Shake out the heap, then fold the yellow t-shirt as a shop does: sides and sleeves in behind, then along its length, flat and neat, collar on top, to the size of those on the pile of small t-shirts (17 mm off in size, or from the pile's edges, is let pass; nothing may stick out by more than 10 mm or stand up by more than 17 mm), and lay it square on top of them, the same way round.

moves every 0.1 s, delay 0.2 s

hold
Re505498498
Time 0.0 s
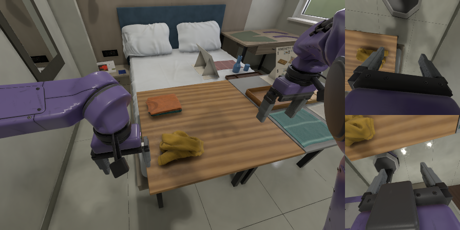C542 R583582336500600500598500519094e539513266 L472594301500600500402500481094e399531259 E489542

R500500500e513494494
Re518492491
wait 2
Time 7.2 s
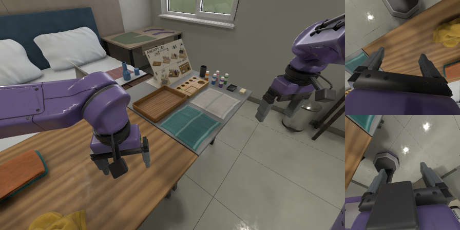C542 R582582337500600500598500519094e545511262 L471594301500600500402500481094e400531262 E489542

B505500582
B505500578
B505500575
B505500571
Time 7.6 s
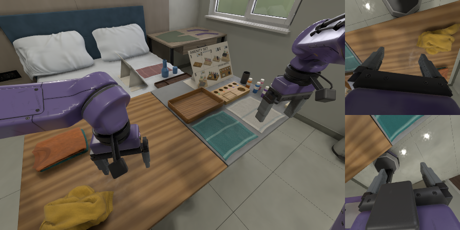C542 R582582337500600500598500519094e545511262 L471594301500600500402500481094e400531262 E489542

B504500567
B504500561
L501499500 B504500555
R501500499 B504500549
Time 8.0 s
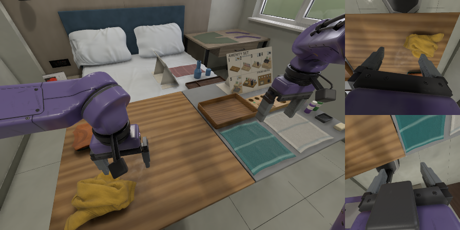C542 R582582337500600500598500519094e545511263 L471594300500600500402500481094e400531261 E489542

B503500543
B502500536
B502500528
R501499499 B501500520
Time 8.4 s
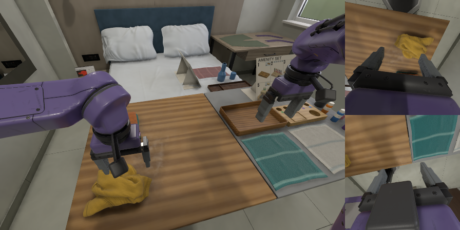C542 R582582337500600500598500519094e545511263 L472594301500600500402500481094e400531260 E489542

R501500499 L501500500 B501500512
R502500499 B500500505
hold
L501500500
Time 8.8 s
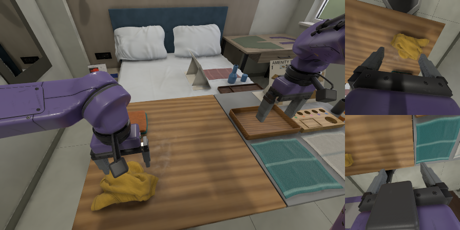C542 R583582337500600500598500519094e544511264 L472594301500600500402500481094e399531259 E489542

hold
hold
hold
E506508
E520528
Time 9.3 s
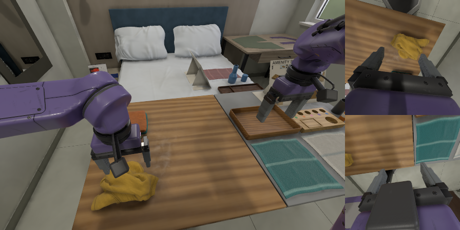C542 R583582336500600500598500519094e544511264 L472594301500600500402500481094e399531259 E489542

E536551
E543562
E535550
hold
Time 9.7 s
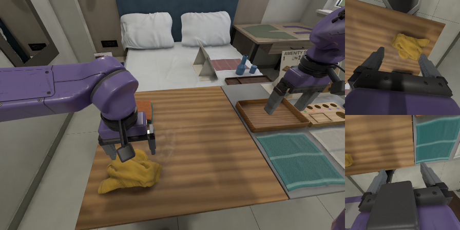C547 R590580332500600500599500512094e546509262 L477592303500600500401500487094e401529267 E493547

hold
hold
hold
hold
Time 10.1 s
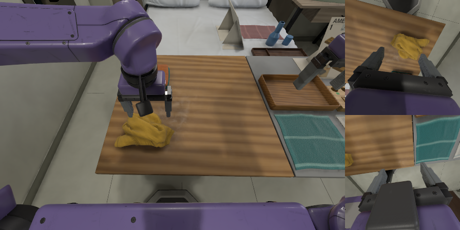C557 R601577323500600500600500501094e550505258 L485589308500600500400500499094e406526280 E500557

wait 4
R500501500e500494502 L500501500e500496502
Re500490503 Le500493503
Re500486504 Le500490505
Re500484505 Le500488506
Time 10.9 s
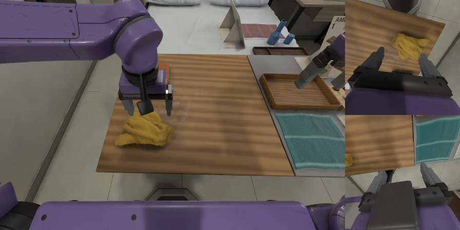C557 R601578322500600500600500500094e550506258 L486590308500600500400500500094e407527281 E500557

Re500482506 Le500486506
Re500480507 Le500485507
Re501478508 Le500483508
Re501476509 Le501482509
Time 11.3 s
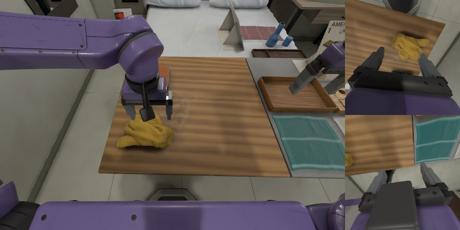C557 R601584322500600500600500500094e550507260 L486595308500600500400500500094e407529282 E500557

Re502475510 Le501481509
Re502475510 Le502481509
Re503476511 Le502481509
Re503476511 Le502481509
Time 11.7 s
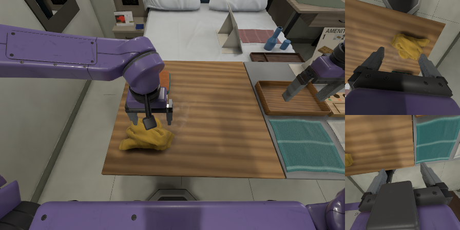C557 R601592322500600500600500500094e550508263 L486604308500600500400500500094e407532285 E500557

Re504476511 Le502481509
Re504476512 Le503481509
Re505476512 Le503481509
Re505478512 Le504482509
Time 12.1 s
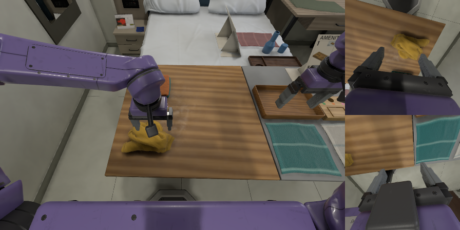C557 R601601322500600500600500500094e551509266 L486613308500600500400500500094e408534288 E500557

Re505480511 Le503484508
R500499499e504483510 L500499500e503487507
Re503486508 Le502489506
Re503488506 Le502491505
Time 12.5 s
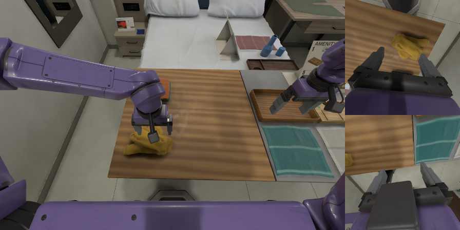C557 R601610322500600500600500500094e553511270 L486621308500600500400500500094e409537291 E500557

hold
R500499500
hold
hold
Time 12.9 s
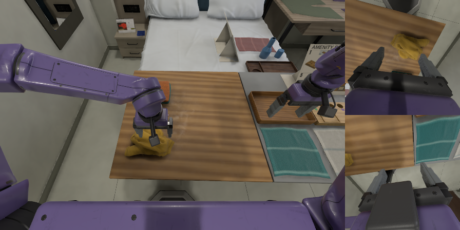C557 R601614322500600500600500500094e554511272 L486626308500600500400500500094e410539293 E500557

L499502499501498500500
L498505499501496499500
L497511498502493499500
L496515498503490498495
L496519497505487498500
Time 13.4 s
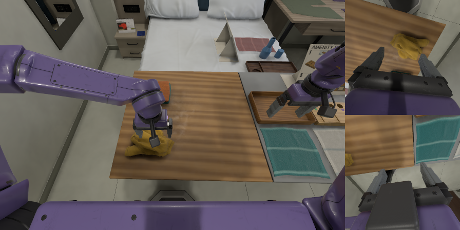C557 R601614322500600500600500500094e554511272 L485627308500600501400500497094e409539293 E500557

L495523497505485497497
L493527496506482497500
L492530496507480496497
L492531496508478496500
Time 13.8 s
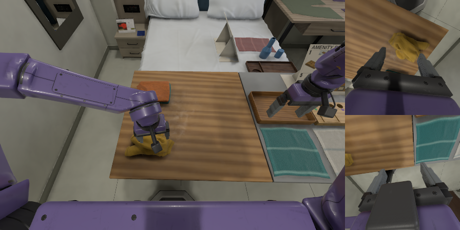C557 R602614322500600500600500500094e554511272 L484633307502600506401503483086e408541294 E500557

L492531495508478496497
L492530495508478496500
R500500500 L492530495508478496496
L492529496508477496500
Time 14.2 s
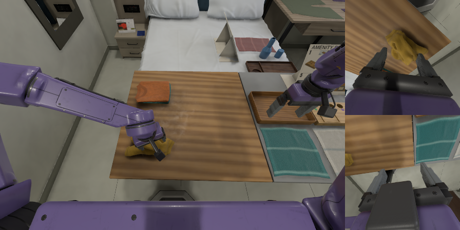C557 R602614322500600500600500500094e554511272 L481643306504599515408509461080e408544295 E500557

L492528496507477496497
L492527496507477495500
L492527495508477495497
L492526496508477495500
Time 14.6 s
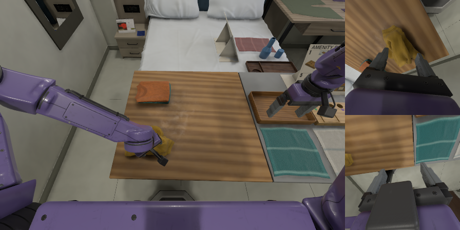C557 R601614322500600500600500500094e554511272 L479653305503597524421517441073e409549298 E500557

L492525496508478496496
L493524497510479494500
L493523497511481492497
L494522497513482490500
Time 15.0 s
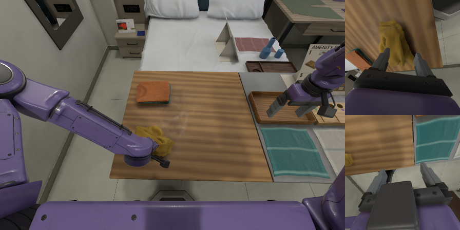C557 R601614322500600500600500500094e554511272 L476661304501594533439526425066e411557302 E500557

L493521497514483490496
L494520497514483489500
L494519497514484489497
L494518497514483489500
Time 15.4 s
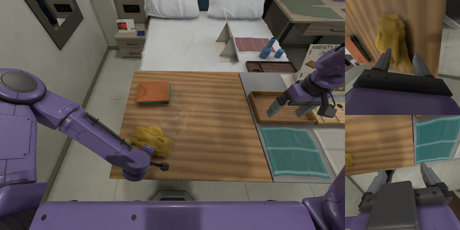C557 R601614322500600500600500500094e554511272 L474668303502589546459542419059e413566304 E500557

L494517497514484489497
L495515497513485490500
L496514497512486490500
L496512498510488492500e512526500
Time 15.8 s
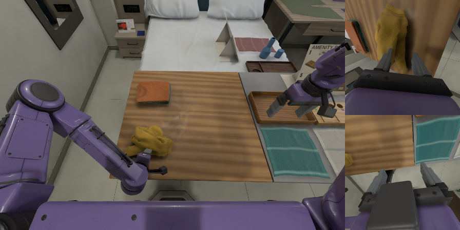C557 R601614322500600500600500500094e554511272 L472674302502581559480558421053e417575306 E500557

L497509498509490493497
L496507499507492495500
L497505498505494496500
L498503499503496498500
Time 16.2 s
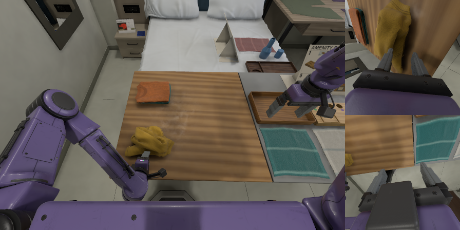C557 R601615322500600500600500500094e554511273 L471679301501573568495568427050e421585306 E500557

hold
hold
hold
hold
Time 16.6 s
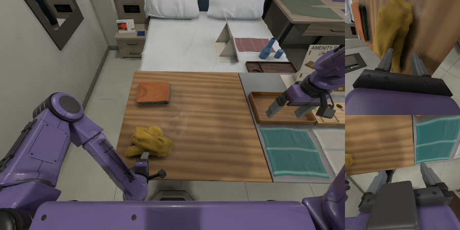C557 R601615322500600500600500500094e554511273 L470680301499571571500571429050e423588306 E500557

L502503501
L503506503500500500497
L506509506
L507512508
L507512510
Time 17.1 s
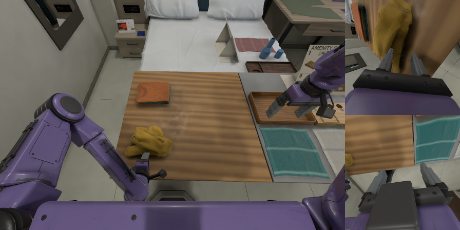C557 R601615322500600500600500500094e554511273 L471681301499571571500571429047e423588306 E500557

L505511512
L504508512
L502505514
L502502515
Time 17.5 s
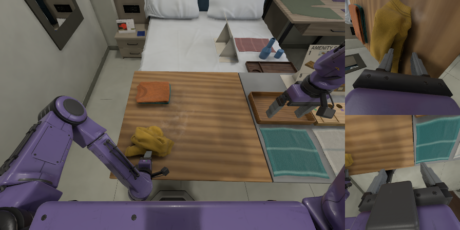C557 R601615322500600500600500500094e554511273 L473685305499571571500571429047e424591306 E500557

L501501516
L500501515
L500500513
L499500509
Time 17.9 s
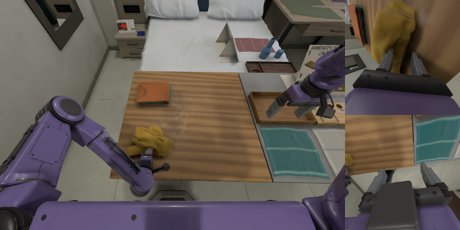C557 R601615322500600500600500500094e554511273 L473685309499571571500571429047e422591306 E500557

hold
L500501502500500500495
L500501502
hold
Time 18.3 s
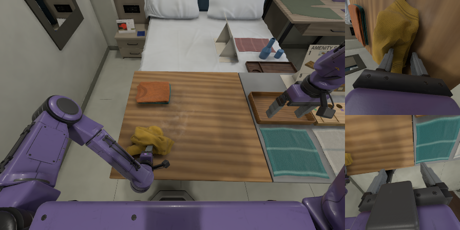C557 R601615322500600500600500500094e554511273 L473685312499571571500571429046e421590305 E500557

L500500500
L500500500500500500490
hold
L500501501500500500491
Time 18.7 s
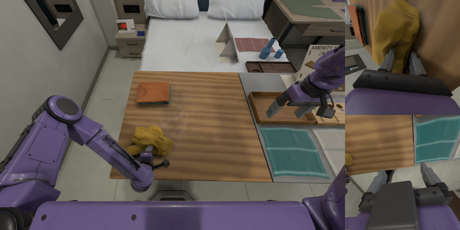C557 R601615322500600500600500500094e554511273 L473686312499571571500571429032e421590305 E500557

L500502501
L500502501500500500490
L500502501
L500502501500500500495
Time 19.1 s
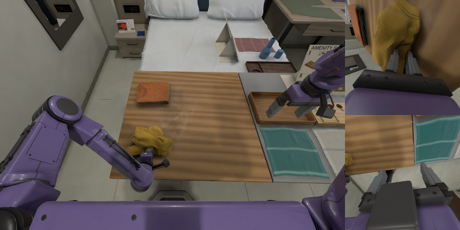C557 R601615322500600500600500500094e554511273 L473686312499571571500571429013e421590305 E500557

hold
L500501501500500500497
hold
hold
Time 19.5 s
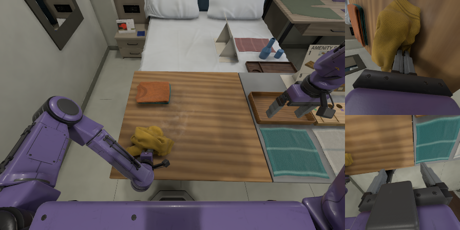C557 R601615322500600500600500500094e554511273 L473687313499571571500571429003e421590305 E500557

L500501501
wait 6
L500496501
L501492503
L501487505
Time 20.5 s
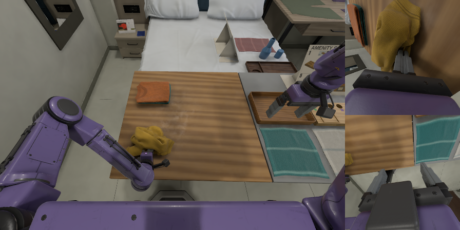C557 R601615322500600500600500500094e554511273 L473687313499571571500571429003e421590305 E500557

L501482507
L501477508
L501473510
L502468511
